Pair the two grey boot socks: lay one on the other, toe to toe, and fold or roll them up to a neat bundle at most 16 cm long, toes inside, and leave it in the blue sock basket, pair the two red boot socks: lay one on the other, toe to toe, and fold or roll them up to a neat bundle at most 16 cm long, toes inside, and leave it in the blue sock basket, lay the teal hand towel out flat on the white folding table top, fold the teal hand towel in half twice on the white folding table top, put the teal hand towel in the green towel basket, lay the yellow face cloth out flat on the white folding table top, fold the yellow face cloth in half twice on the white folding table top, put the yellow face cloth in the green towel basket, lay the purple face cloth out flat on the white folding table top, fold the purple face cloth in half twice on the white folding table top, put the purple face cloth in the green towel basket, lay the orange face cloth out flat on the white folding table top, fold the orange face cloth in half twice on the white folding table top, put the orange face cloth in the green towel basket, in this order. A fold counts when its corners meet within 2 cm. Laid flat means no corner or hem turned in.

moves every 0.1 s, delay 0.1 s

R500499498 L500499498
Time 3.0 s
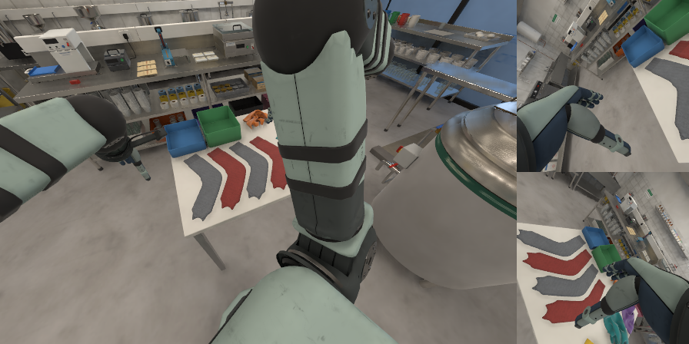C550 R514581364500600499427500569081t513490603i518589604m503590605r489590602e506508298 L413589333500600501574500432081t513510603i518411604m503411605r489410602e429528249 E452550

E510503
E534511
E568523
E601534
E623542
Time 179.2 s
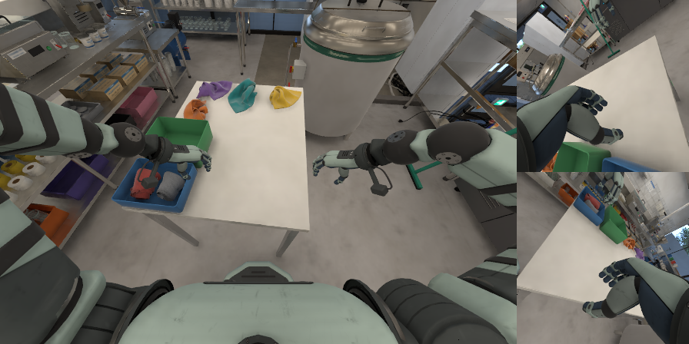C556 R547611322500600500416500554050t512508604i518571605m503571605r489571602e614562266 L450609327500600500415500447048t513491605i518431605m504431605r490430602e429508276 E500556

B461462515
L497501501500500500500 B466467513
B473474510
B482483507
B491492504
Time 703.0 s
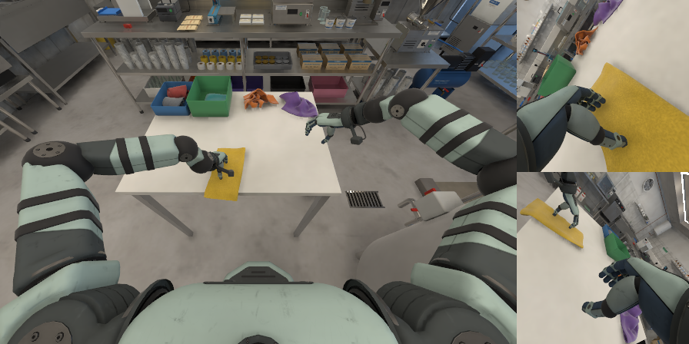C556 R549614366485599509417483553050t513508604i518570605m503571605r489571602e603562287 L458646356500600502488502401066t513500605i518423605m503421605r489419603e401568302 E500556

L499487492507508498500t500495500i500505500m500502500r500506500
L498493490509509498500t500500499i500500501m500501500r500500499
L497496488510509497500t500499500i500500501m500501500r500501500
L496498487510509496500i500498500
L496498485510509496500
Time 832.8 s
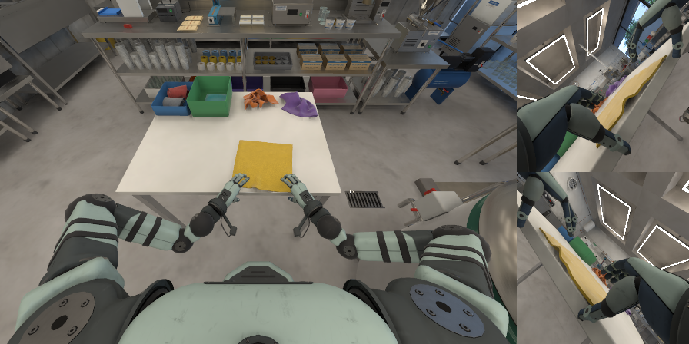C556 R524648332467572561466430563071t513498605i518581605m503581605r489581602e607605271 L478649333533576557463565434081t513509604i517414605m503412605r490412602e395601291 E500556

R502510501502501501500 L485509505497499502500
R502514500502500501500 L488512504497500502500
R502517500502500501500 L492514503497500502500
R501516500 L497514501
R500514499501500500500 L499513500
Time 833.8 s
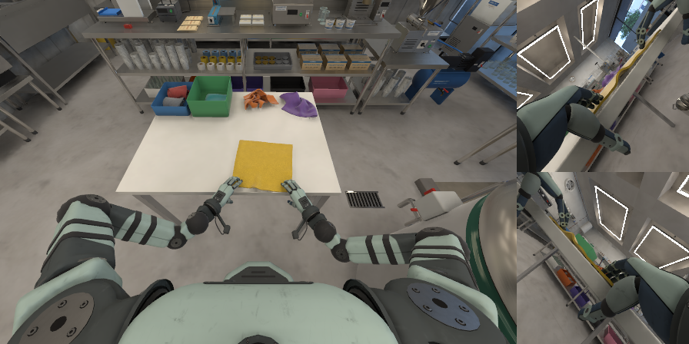C556 R525659333466569564468428561071t513498605i518581605m503581605r489581602e603612272 L471659336529580553462561430081t513509604i517413605m503412605r490412602e393600291 E500556

Rm500499500
Ri500499501 Lm500501501
R499501500 L500501499
Rm500498500 L500502498
Ri500498500 L499502498i501500500m500502500
R500502499i500497500 L499502497499499501500
R499502497499500499500 L498502495
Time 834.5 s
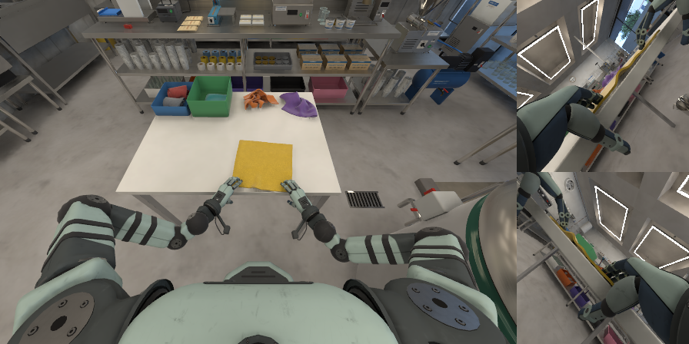C556 R525660333466569564468428561071t513498605i518582606m503582605r489581602e603612272 L471659336529579553462561431081t513509604i518412605m503411605r490412602e393600291 E500556

R499501495 L498502492500500500500m500503501
R499501494i500496500m500497500 L497502490m500504501
R499502493 L497502489500500500500i500502501
R498502493m500496500 L497502489500500499500m500505501
R498501493i500496501 L497502489501500499500
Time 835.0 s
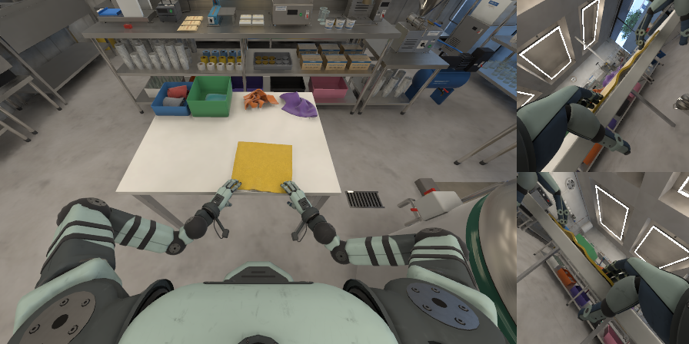C556 R524660332467569564468428561071t513498605i517582605m503582605r489581602e603612272 L469660332529579554462561431081t513509604i518411604m503410605r490412602e392602289 E500556

R498502493499500500500 L497502490m500505501
R499502493 L497502490i500503501m500506501
R498502493m501496501 L497502490500500500500
R499502493i501495501 L497502490501500500500
R498502493 L498503489i499503501e496507490
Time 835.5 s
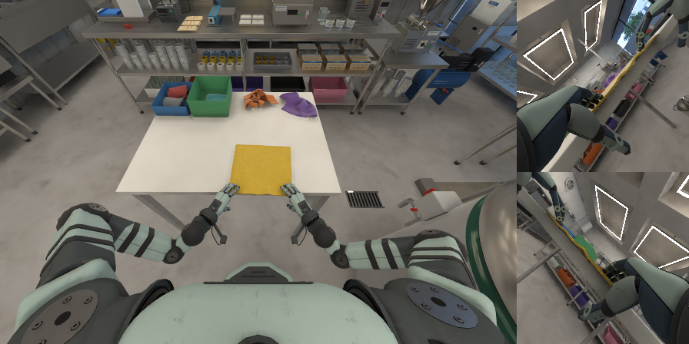C556 R524660329467569564468428562071t513498605i517582605m503581605r489581602e602613271 L468660328530578555463563432081t513509604i518412605m503411605r490412602e391604287 E500556

R498502493 L498502490500500500500e495507489
Rm500495500 L498502493500500500500i499504501m500506500
Li500504501m500507500
Ri500495501
hold
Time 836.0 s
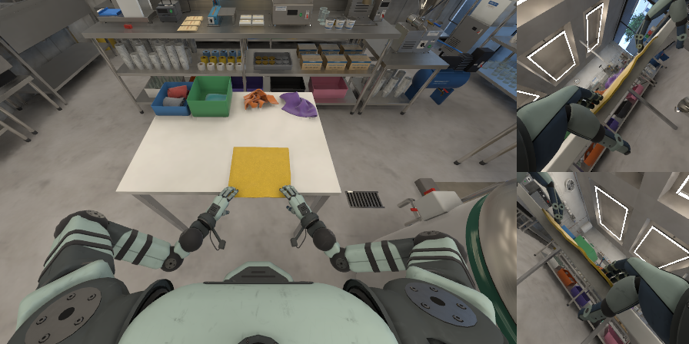C556 R523660327467569564468428561071t513498605i518581605m504581605r489581602e602614271 L467660325531576557464565433081t513509604i517413605m503412605r490412602e390607283 E500556

Lt500499501i500505501m500504501r500502500
R500500499 L500500500500500500500t500496501i500507501m500502501r500505500
R500498500500500500500 L500498501501500499500t500495501m500501501e498502495
R500497501i499496501 L501497502502501499500m500501500r500505500e497502493
R499496502501500500500i499497500 L501496503503501499500e498502495
R497496504 L504496506503500498500
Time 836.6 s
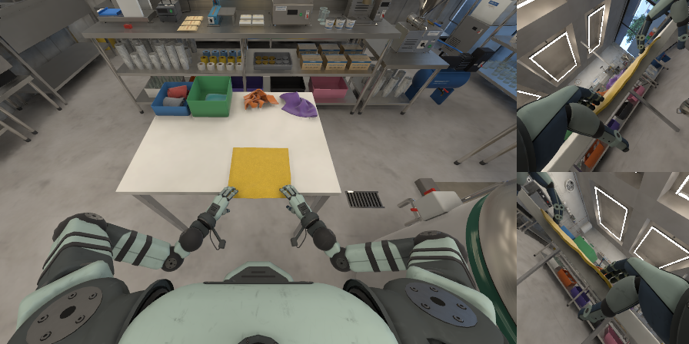C556 R523659327466569564468428561068t513498605i518578606m504578605r489581602e603613271 L468659325532575558464566434077t512505605i517417605m503414605r490417602e389608282 E500556

R494496506m500502500 L507496508503500498500
R492497507i500502500m500503500 L509496509503500499500
R492497506501500500500i500504500m500503500 L509497509503500499500t500498499
R493497506m500502500 L509497508502500498500t500499500i500502500m500502500r500503500
R492497506e495504502 L510497508502500498500t500501499i500500499r500501500
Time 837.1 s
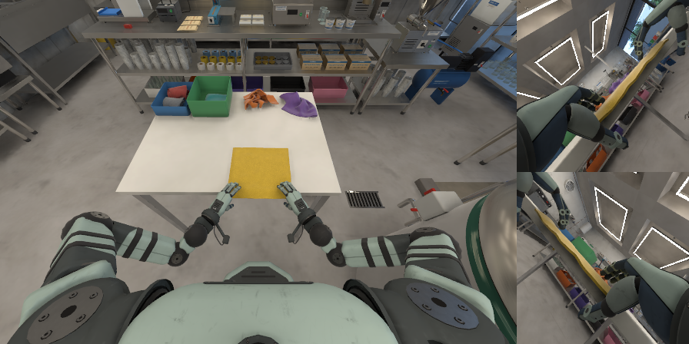C556 R520657330467568565468427561069t513498605i517578606m504579605r489581602e601614273 L471658330534571562466570438074t513503605i517420606m503414605r490419602e392609283 E500556

R492497506e495504502 L510497508503500499500t500500499i501499500m500505501
R493498505501500501500 L509498508503500499500t500495500i500501500m500502500r500499500
R496498504 L505498505t500499500i500499500r500499500
Lm500502500
R500499499 Lt500502500
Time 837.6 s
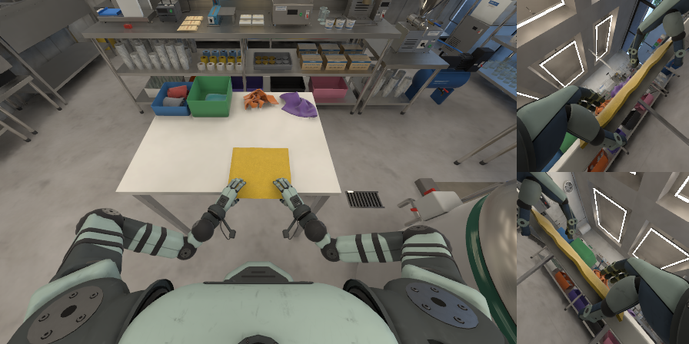C556 R517656334466567566469426560070t513498605i517580606m504580605r489581602e598616274 L476657334536568564467574441068t513500605i517421605m504417605r490420602e396611286 E500556

hold
Rt500501500m500499500r500498500 Lt500498500i500502500r500502500
R500499498t500505500i500497500m500495500r500495500 L500498498t500495500i500505500m500504500r500505500
R501497498r500495500 L499497498i500505500m500505500
R501496497t500504500m500495500r500495500 L499496498t500495500i500505500r500505500e497501496
R501496497t500504500i500498500m500495500r500495500 L499496498501500500500t500496500i500505500m500505500r500505500e496503494
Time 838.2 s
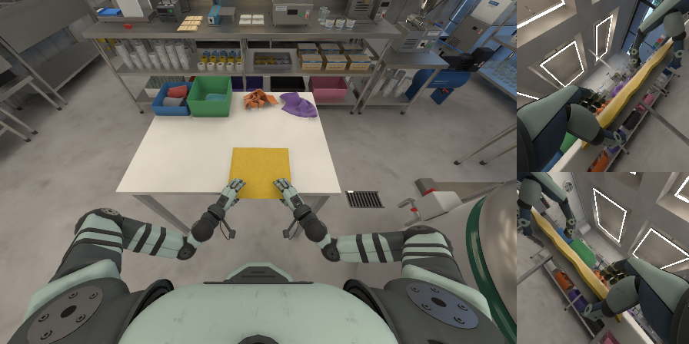C556 R517656333466567566469426560062t513502605i517577606m504576605r489577602e599615274 L476656334536568564467574441061t513497605i517424605m504423605r490424602e396611286 E500556

R501496497t500504500i500498500m500495500r500495500 L499496497t500495500i500505500m500505500r500505500e497503494
R501496498t500504500m500495500r500495500 L499496497t500496500i500505500m500505500r500505500e497501495
R500496498t500504500i500498500m500495500r500495500 L499496498t500496500i500505500m500505500r500505500
R500497498t500504500i500498500m500495500r500495500 L499497498501499499500t500496500i500505500m500505500r500505500
R501497498t500504500m500495500r500495500 L499497497t500496500i500505500m500505500r500505500
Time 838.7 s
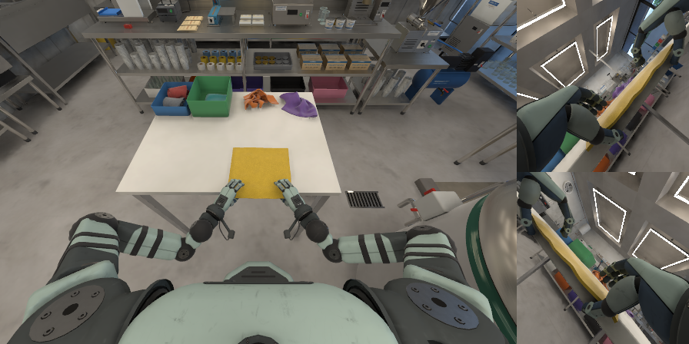C556 R517654333466567566469426560052t513507605i517575606m504569606r489569602e600614274 L475654333536567565467574441048t513491605i517431605m504430606r490431602e394611283 E500556

R501497497t500504500i501498500m500495500r500495500 L500498497500500500500t500496500i500505500m500505500r500505500
R501498497t500504500i501498500m500495500r500495500 L499498497t500496500i500505500m500505500r500505500
R501498497t500504500i500498500m500495500r500495500 L499498498t500496500i500505500m500505500r500505500
Rt500504500i500497500m500495500r500495500 L499498498t500496500i500505500m500505500r500505500
R501498498t500504500m500494500r500495500 L499498498t500496500i500505500m500506500r500505500
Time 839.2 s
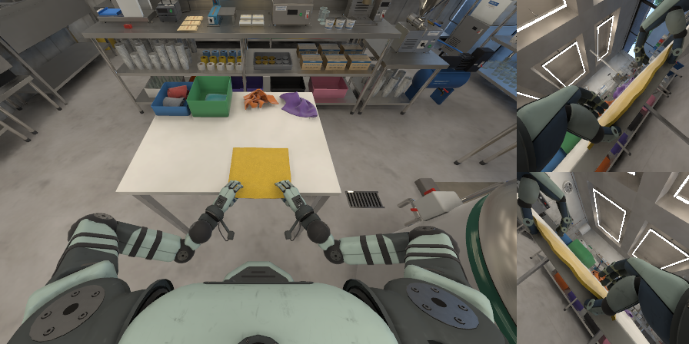C556 R518653332466567566469426560041t513513605i518572606m504561606r489562602e600614273 L475653332536567565468574441035t513486605i517439605m504438606r490439602e393611283 E500556

R501498498t500504500i500497500m500494500r500495500 L499498497t500496500i500505500m500506500r500505500
R501498497t500504500i500497500m500494500r500495500 L499498497t500495500i500505500m500506500r500505500
Rt500505500i500496500m500494500r500495500 L499498497t500495500i500505500m500506500r500505500
R501499497t500505500i500496500m500494500r500495500 Lt500495500i500505500m500506500r500505500
Rt500505500i500495500m500494500r500495500 L499499498t500495500i500505500m500506500r500505500
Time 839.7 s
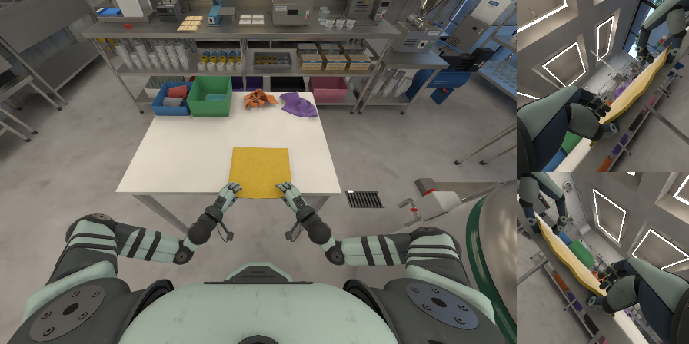C556 R518652331466567566469426560029t513519605i518567606m504552606r489554602e601614273 L474652331536567565468574441021t513479605i517446605m504446606r490446602e393611283 E500556

R501499497t500505500i500494500m499494500r500495500 L499500497t500495500i500505500m500506500r500505500
Rt500505500i500494500m499494500r500495500 L499500497t500495500i501505500m500506500r500505500
R501499497t500505500i500493500m500494500r500495500 L499499498t500495500i501505500m500506500r500505500
Rt500505500i500493500m500494500r500495500 L499499498t499495500i500506500m500506500r500505500
R501499498t500505500i500493500m500494500r500495500 L499499497t499494500i500506500m500506500r500505500
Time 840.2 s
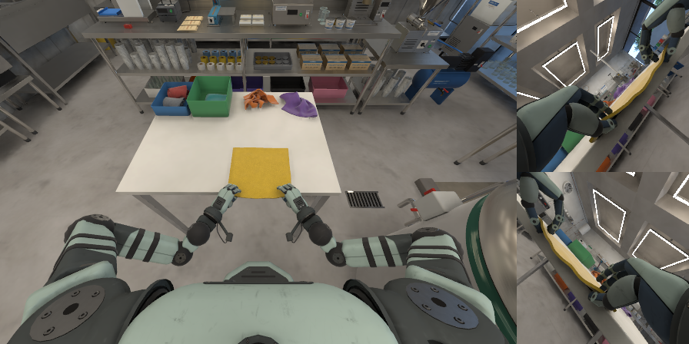C556 R519652330466567566469426560013t513526605i518558606m503544606r489547602e601613272 L474652331536567565468574441006t513473605i518454606m504455606r490454602e392611282 E500556

R501499498t500506499i500493499m500495499r500495500 Lt500494500i500506499m500506499r500505500
R501500498t500506500i500493500r500494500 Lt500492500i500507498r500505500
Rt500506500i500493500 Lt500494498i499504498m500504498r500505500
Rt500507500i500494500 L500500498t501486496i499508497m500507497
R500500498t500509499i500493499 L499500498t502479493i498512495m501509496
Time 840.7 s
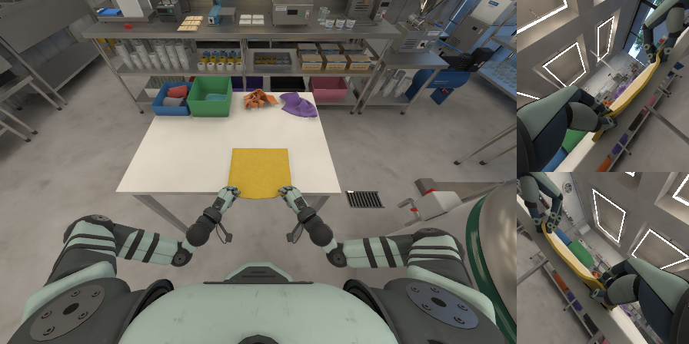C556 R519652330466567566469426559003t512530606i518548606m503542607r489539602e602613272 L473652330536567565468574441003t512472606i518457606m503457607r490461603e392611282 E500556

R501500498t500507499i500493499 Lt502475491i498513494m501510495
R501500498t500505498i500493498
Ri500492498 L499500499
Rt501512497i499495498m501494497
Rt501519494i499493497m501492496
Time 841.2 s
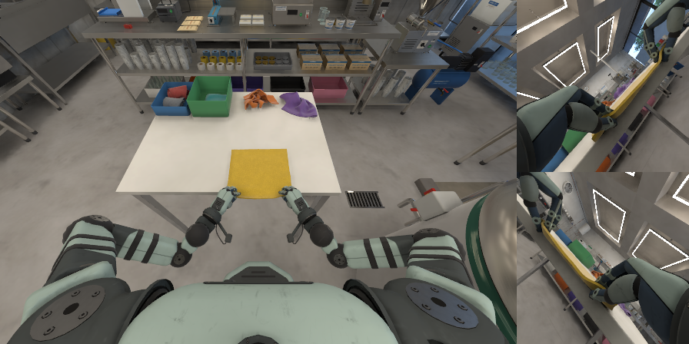C556 R519652329466567566469426559002t512529606i519544606m503543607r489539602e602613272 L473652330536567565468574441000t513472606i521460605m503458607r490462603e392611282 E500556

Rt502525491i498490495m501491495
Rt502527491i499489496m501490495
hold
R500497500499501500500 L500497499499499500500
R500492500498501500500i498488495 L500492500498499500500i495511495
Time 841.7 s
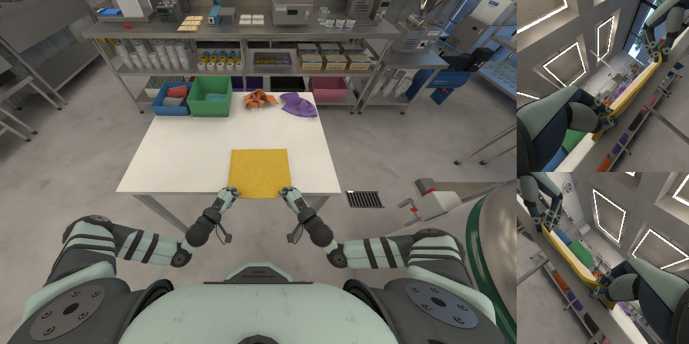C556 R519652329466567566469426560000t512531606i519544606m501543608r489539602e602613272 L473652330536567565468574441000t513472606i521460605m503458607r490462603e392611282 E500556

R500485501496502500500t502527491 L500485501496499500500
R500480503494503500500 L500480502494498500500
R500476505493503500500t501527490i495486494 L500476505493497501500
R500475507492503499500t501527490 L500475507491497501500
R499476510489503499500 L501476509489497501500
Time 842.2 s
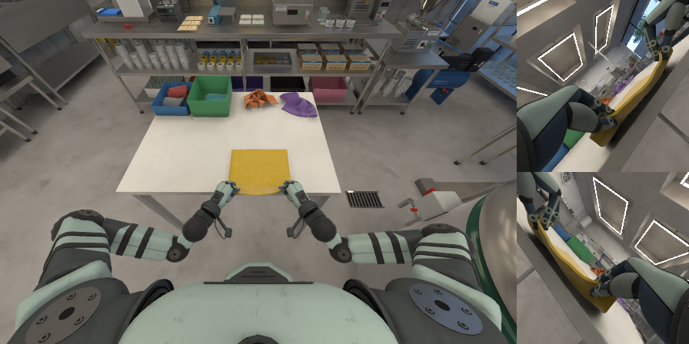C556 R519643331469573560472432568000t513534606i519545606m501541607r489539602e604609274 L473643331533573560470568433000t513472606i522460605m503459607r490462603e389606283 E500556

R498479511487502499500 L502479510487498502500
R498480513487502499500 L502481512487498502500e491460508
R498483513487502498500 L501483513487498502500e492451508
R498485514488502498500 L501486512488499502500e498444512
R500489514488502498500e497453519 L500490512489498502500e507443514
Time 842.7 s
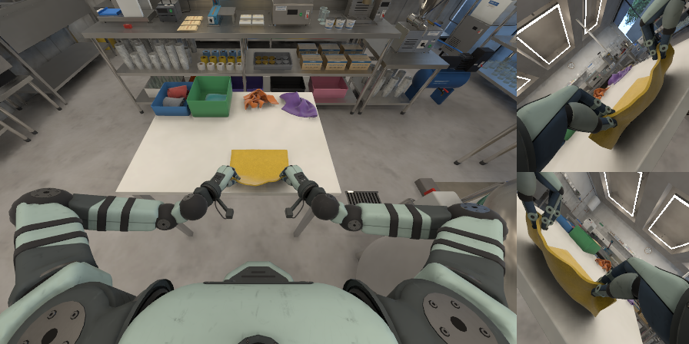C556 R519633337473586544474449582000t512535606i516545606m501541607r489539602e607593280 L474633338528586543472551419000t513472606i522461605m503459607r490462603e385587288 E500556

R502491515488502498500e490452523 L499492514488497502500e515447517
R504494517486502498500e484456523 L497494517487497503500e520452517
R503494519485502498500 L497494519485497503500e524459516
R502496519485503498500 L498496519484497503500
R501496520485502498500 L500496519484498502500
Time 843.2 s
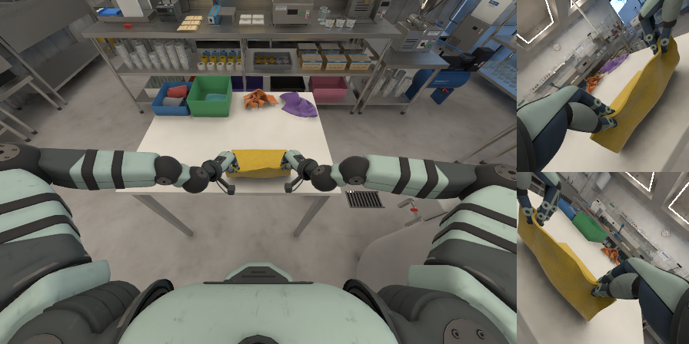C556 R520629346477594525476470592000t512535606i516546606m501541607r489539602e602571290 L474629346524594524474530408000t513472606i522461605m503459607r490462603e393561295 E500556

R501496521485502498500 L500497520485498502500
R500496522485502498500 L500497521485498502500
R500497522485501498500 L501497522485499502500
R500499523485501498500 L501499522486499502500
R501503524486501498500 L501503523486499502500
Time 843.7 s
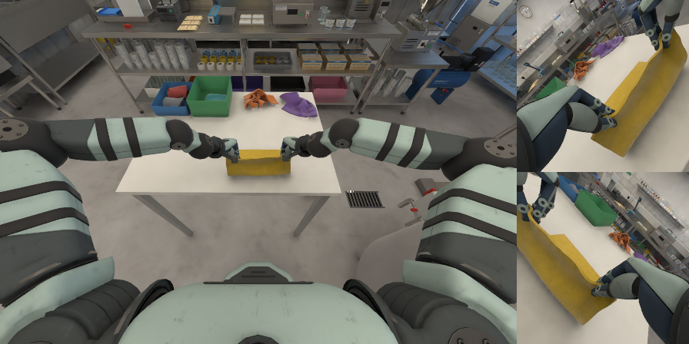C556 R520628357479598499479497598000t512535606i516546606m501541607r489539602e592563298 L474628357521598498476503403000t513472606i522461605m503459607r490462603e403553300 E500556

R500507525487501498500 L502508523486499502500
R500512525486500498500 L502512524486499502500
R501516524486500497500 L501516523486499502500
R501518523488500497500 L501518521487500503500
R500518520489500497500 L501518519489500503500
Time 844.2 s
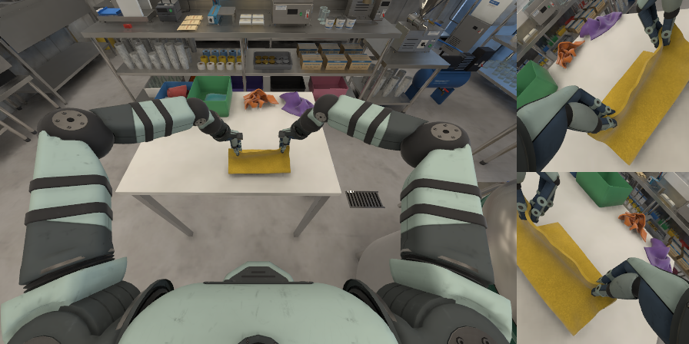C556 R521634369483595473480523595000t512535606i516546606m501541607r489539602e576562306 L475634369517595473478477405000t512472606i522461604m503459607r490462603e418555308 E500556

R500517516491500498500 L502517515490500503500
R501515512492500498500 L501517511492501502500i495509496
R501511507495500498500 L501512507495501502500
R500507504498500498500 L500507504497500501500
hold
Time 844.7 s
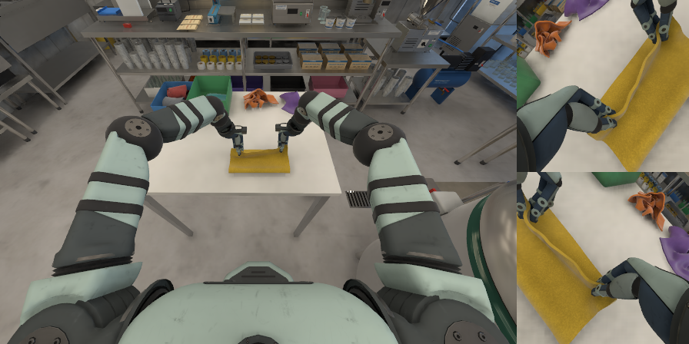C556 R521642376486590459481538591000t512535606i516546606m501542607r489539602e557567312 L475642375513590459478462410000t512472606i522461604m503459607r490462603e435563313 E500556

hold
R500499498500500500500 L500500498
R500499498
hold
hold
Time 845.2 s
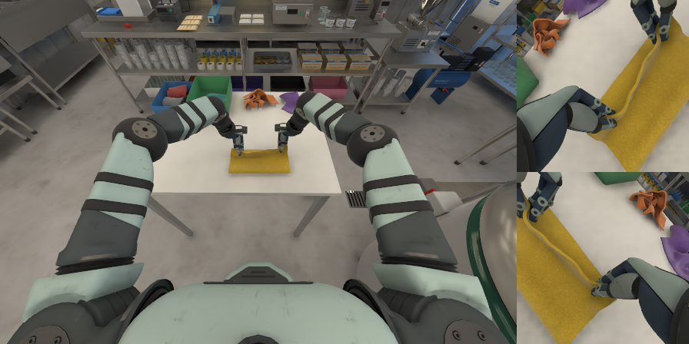C556 R521643377486590459481538590000t512535606i516546606m501542607r489539602e554568313 L475643375513590459478462410000t512472606i522461604m503459607r490462603e437564313 E500556

hold
R501499497
hold
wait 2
R500500498 L499500499
R501501499 L499501500
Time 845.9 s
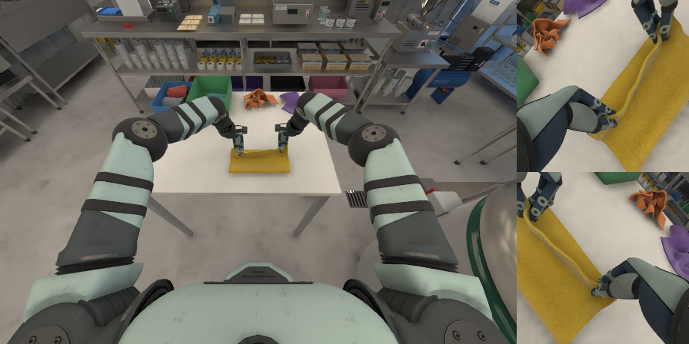C556 R521643377486590459481538590000t512535606i516546606m501542607r489539602e554568313 L475643375513590459478462410000t512472606i522461604m503459607r490462603e437564313 E500556

R501503501499499500500 L500503501
R501505502 L500504503499500501500
R500505503 L500505504
R501505503500500499500 L500505504
R501505503499500499500e474515500 L500506503500501501500
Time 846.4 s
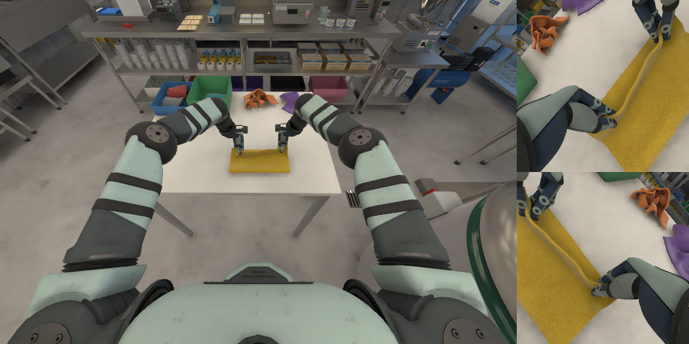C556 R521645379487590458480539590000t512535606i516546606m501542607r489539602e550571313 L475645378512590458479461411000t512472606i522461604m503459607r490462603e441567314 E500556

R500504502e474517499 L500504503
R499502500 L500503502
R500501499 L500502500
hold
R501500496500500499500
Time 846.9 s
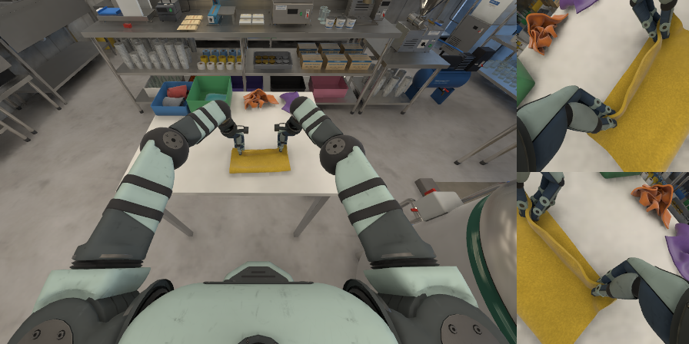C556 R521648381487589457480540589000t512535606i516546606m501542607r489539602e541576313 L476648380511590458478461411000t512472606i522461604m503459607r490462603e446571314 E500556

hold
hold
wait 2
R501499496
L500499496
R501499496
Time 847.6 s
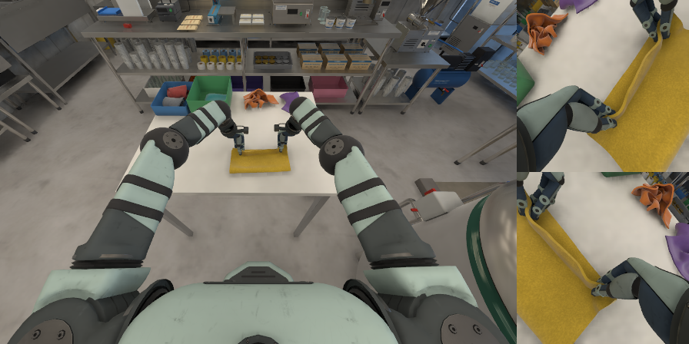C556 R522648380488589457481540589000t512535606i516546606m501542607r489539602e541576313 L476648380511590458478461411000t512472606i522461604m503459607r490462603e446571314 E500556

hold
L499499498
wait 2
R501500496 L500499498
L500499500
R502499496 L500499501
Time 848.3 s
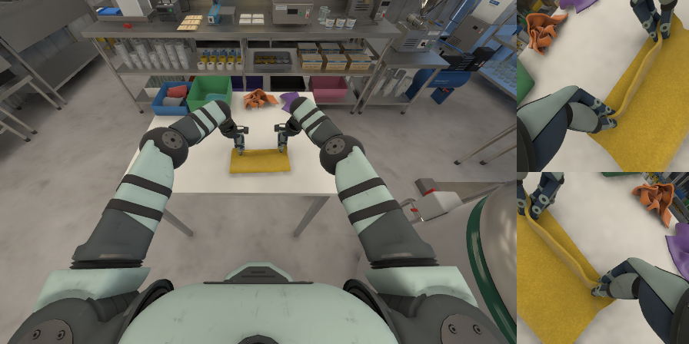C556 R522648380488589457481540589000t512535606i516546606m501542607r489539602e541576313 L476648380511590458478461411000t512472606i522461604m503459607r490462603e446571314 E500556

R502499496501500501500 L501499501
R502499496 L501499501
L500499500501499500500
L500499499
L499499499
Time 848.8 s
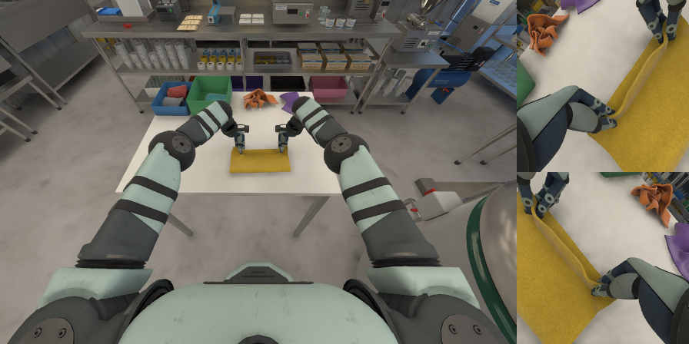C556 R522648380487590458480540590000t512535606i516546606m501542607r489539602e543575313 L476648382511590458479461410000t512472606i522461604m503459607r490462603e449573314 E500556

hold
hold
R501499496
hold
hold
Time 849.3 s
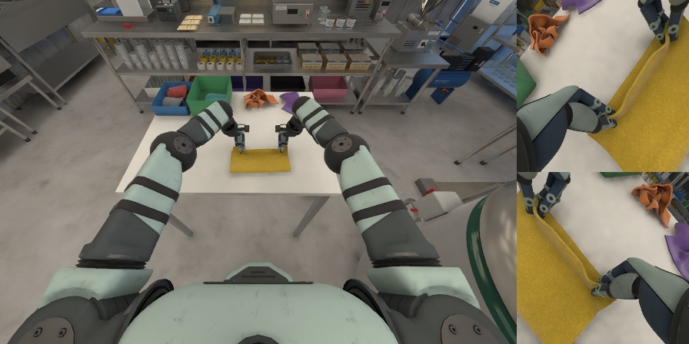C556 R522648380487590458480540590000t512535606i516546606m501542607r489539602e544575313 L476648382511590458479461410000t512472606i522461604m503459607r490462603e450573314 E500556

hold
Rt502520492i501486494m502493496r500501500 Lt502478492i495507497m501506496r500498500
Rt501507497i501495498m502501498r500507500 Lt501489496i496499500m500498498r499491500
Rt500492499i501506499m501511499r500515500 Lt501501498i497487501m500491498r499484500
Rt500487499i500510499m502514499r499516500 Lt501506499i500483502m500486500r499484500
Rt500485498i500510498m501514499r500511500 Lt502508499i499484499m501486499r501489500
Rt500490499i500507499m501508499r500506500 Li499490499m501492500r501494500
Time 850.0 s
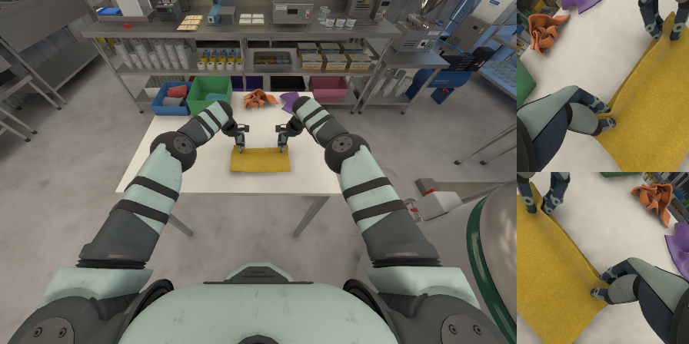C556 R522648380487590458480540590007t513531605i518551606m502550606r489551602e544575313 L476648382511590458479461410008t512472604i518452606m503451605r489449602e450573314 E500556

Rt500496500i500502500m501502500r501503500 Lt500503500i499497499
hold
Rm500499500 Li500501500
Rt500501500 Lt500499500
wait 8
R500497497t500496500i500504500m500504500r500504500 L500497497501500500500t500504500i500497500m500496500r500496500
R500495497501501500500t500493500i500507500m500508500r500507500 L500495497502500501500t500507500i500493500m500493500r500493500
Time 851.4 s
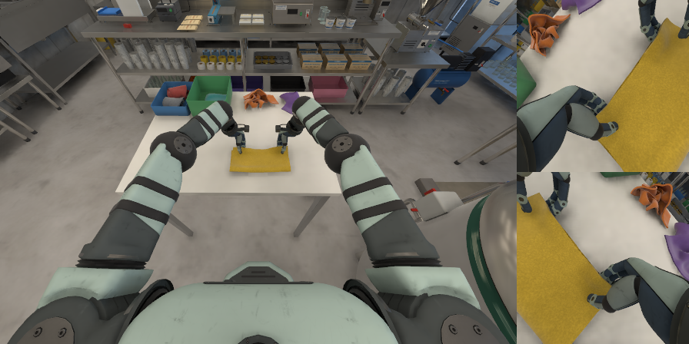C556 R522648380487590458480540590022t513522604i518557605m503556605r490557602e544575313 L476648382511590458479461410022t513478605i517443605m504443605r490443602e450573314 E500556

R500494497502501499500t500490500i500510500m500510500r500510500 L499494497502500501500t500510500i500490500m500490500r500490500
R501494497503501499500t500489500i500511500m500511500r500511500 L500494497502500500500t500512500i500489500m500489500r500489500
R500494497t500490500i500510500m500510500r500510500 L500494498502500500500t500511500i500490500m500490500r500490500
R501494497502500500500t500493500 L500494498502500500500
R500494497502500499500 L500494498502500500500
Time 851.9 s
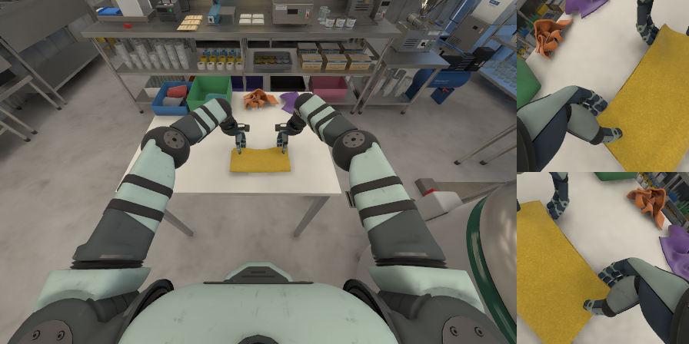C556 R522645380488591460482537591048t513510604i518570605m503570605r490570602e548572313 L476645382511592461479464409048t512491605i517430605m504430605r490430603e447570314 E500556

R501494498502500499500 L499494498503500500500
R501493498503499499500 L499493498504501501500
R501491497506498499500 L498491498505502501500
R501489497507498499500 L499489498506502501500e490494499
R502489498507498499500 L500488499507502501500e489494499
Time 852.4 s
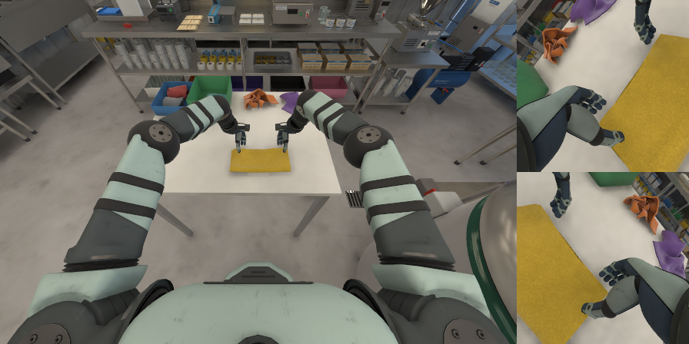C556 R523642381490593466481532593054t513506604i518573605m503573605r490573602e554569313 L476642382509594467478469407055t513494605i517427605m504427605r490427602e442565313 E500556

R502489499507497499500 L499489499507503501500e490495499
R501489499507497499500 L498489499506503501500
R501490499506498499500 L499490499506503501500
R501490499506498500500 L499490499506503501500
R501494498504498500500 L499494498
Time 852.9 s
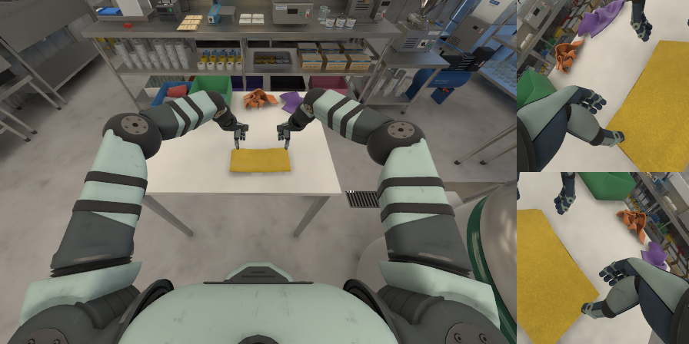C556 R524637381494597477477521595055t513506604i518573605m503573605r490573602e563565311 L476636383506597478474480405055t513495605i517427605m504427605r490427602e435560313 E500556

R501497498
hold
L500500499
hold
hold
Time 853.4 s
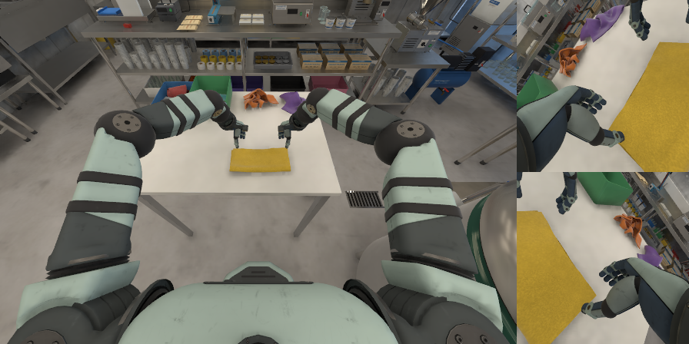C556 R524635381494598481476517595055t513506604i518573605m503573605r490573602e566564310 L475635384505598480473483405055t513495605i517427605m504427605r490427602e434559312 E500556

hold
R499499499
R499499500 L500499499
hold
R500499499
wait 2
R500498497501500500500t500502500r500498500 L500498498501502500500t500503500i500496500m500497500r500496500
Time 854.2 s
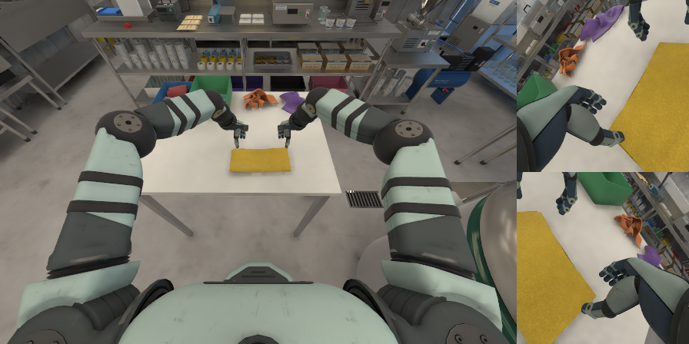C556 R524635382494598480476517595055t513506604i518573605m503573605r490573602e565564310 L476635384505598480473482405055t513495605i517427605m504427605r490427602e434559312 E500556

R501498496502499500500t500507500i500497500m500498500 L501498498502504500500t500507500i500493500m500493500r500493500
R502497493504498500500t500502500i500499500m500499500r500499500 L503496497503508500500t500510500i500490500m500490500r500490500
R503496490506498500500t500504500i500498500m500499500r500499500e517502496 L505495496504512500500i500493500
R504494487507497499500t500498500m500499500e522502493 L506495495506515500500t500504500
R505495485508497499500 L508495494506518499500
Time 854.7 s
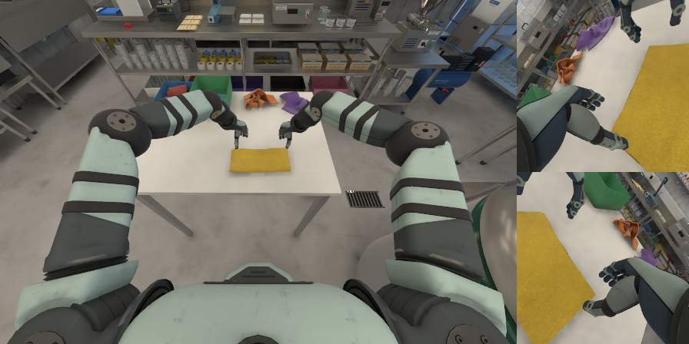C556 R525634379495599487473511596049t513510605i518571605m503572605r490572602e571564309 L477634383503599485460487409075t512504605i517417605m504417605r490417603e432558312 E500556

R505495484509496500500 L508496493506519499500
R505495484509496500500m500499500 L508497493506518499500
R505496484508496500500 L509499493506518500500
R505497483508497500500 L509499493506519500500
R506499482508497500500 L509499493505519499500
